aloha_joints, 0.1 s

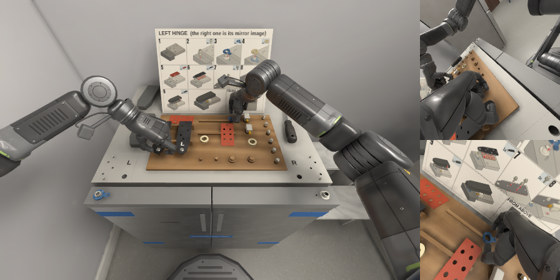R joints 76 24 -62 78 56 -78 42, 619 -84 25, -18 13 -98, 98 14 -16, 20, tips 17 22 107, 17 71 108, 6 44 74, -10 40 66, -21 39 60. L joints 76 50 -66 102 109 -77 -54, 438 155 44, 1 -1 -100, 19 98 -1, 21, tips 16 -22 107, 17 -72 108, 6 -44 74, -10 -40 66, -22 -39 59. Torso joints 222. Base. Head 0 43. Camera 130 1 465, 65 0 -76, 0 -100 0
[1.327, 0.878, -1.148, 1.778, 1.895, -1.347, -0.942, 0.21, 0.016, -0.022, 0.107, 0.017, -0.072, 0.108, 0.006, -0.044, 0.074, -0.010, -0.040, 0.066, -0.022, -0.039, 0.059, 1.334, 0.418, -1.076, 1.353, 0.976, -1.354, 0.726, 0.21, 0.017, 0.022, 0.107, 0.017, 0.071, 0.108, 0.006, 0.044, 0.074, -0.010, 0.040, 0.066, -0.021, 0.039, 0.060, 0.222, 0.000, 0.000, 0.000, 0.001, 0.751]

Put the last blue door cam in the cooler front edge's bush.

[1.391, 0.654, -1.189, 1.562, 1.909, -1.440, -1.080, 0.21, 0.016, -0.022, 0.107, 0.016, -0.072, 0.108, 0.006, -0.044, 0.074, -0.010, -0.040, 0.065, -0.021, -0.039, 0.059, 1.335, 0.419, -1.075, 1.356, 0.977, -1.355, 0.727, 0.21, 0.017, 0.023, 0.106, 0.017, 0.072, 0.107, 0.006, 0.044, 0.074, -0.010, 0.040, 0.066, -0.021, 0.039, 0.060, 0.222, 0.000, 0.000, 0.000, 0.001, 0.751]
